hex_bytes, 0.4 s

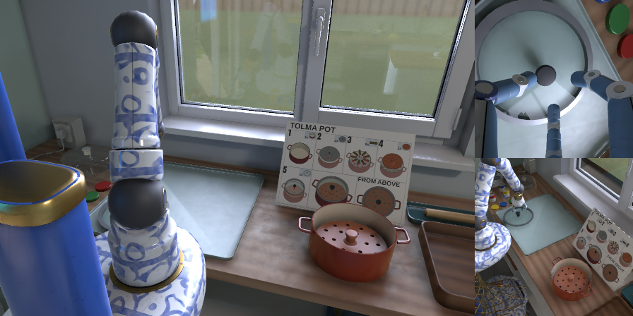R -334 607 958, -37 92 17, -6 -20 98, 48, tips 0 -32 146, 28 16 147, -28 16 146. Base. Camera 702, 0 45 89, 100 -1 0

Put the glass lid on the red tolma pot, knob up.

7B07B89AF800800800A91800800800800800800800800800800800800
